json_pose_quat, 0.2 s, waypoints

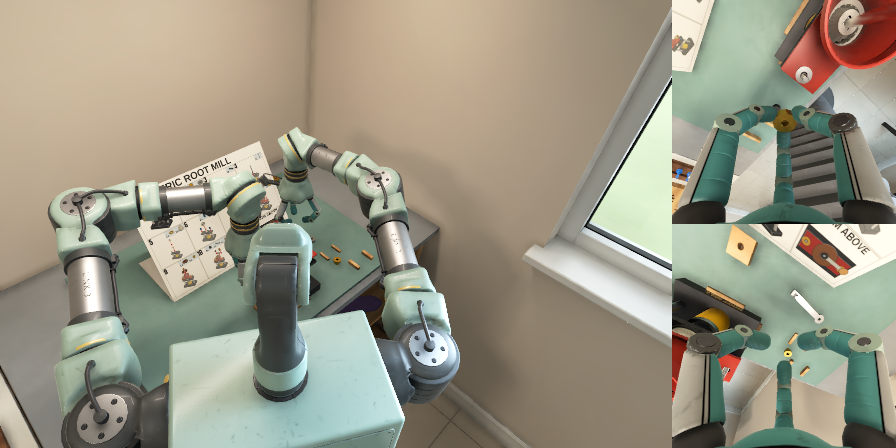R 652 -145 163, 0 0 -100, 52 -85 0, 34, tips 0 -25 133, 21 12 133, -22 13 133. L 449 5 195, -1 0 -100, 14 -99 0, 21, tips 0 18 146, 15 -9 146, -17 -10 146. Base. Camera -263 40 986, 71 -23 -67, -26 -96 6
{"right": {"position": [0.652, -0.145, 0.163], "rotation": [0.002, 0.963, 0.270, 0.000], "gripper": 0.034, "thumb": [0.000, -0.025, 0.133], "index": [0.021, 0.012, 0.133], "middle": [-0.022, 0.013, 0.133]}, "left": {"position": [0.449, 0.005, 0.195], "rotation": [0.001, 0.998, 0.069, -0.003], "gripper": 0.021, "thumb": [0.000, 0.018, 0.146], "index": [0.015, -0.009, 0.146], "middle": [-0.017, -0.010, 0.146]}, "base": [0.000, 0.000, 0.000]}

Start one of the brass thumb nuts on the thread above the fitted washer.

{"right": {"rotation": [-0.001, 0.961, 0.275, -0.001], "index": [0.022, 0.012, 0.132], "middle": [-0.022, 0.012, 0.133]}, "left": {"position": [0.476, -0.033, 0.207], "rotation": [0.001, 0.976, -0.217, 0.002], "gripper": 0.007, "thumb": [0.000, 0.007, 0.141], "index": [0.003, -0.001, 0.140], "middle": [-0.004, -0.001, 0.139]}}
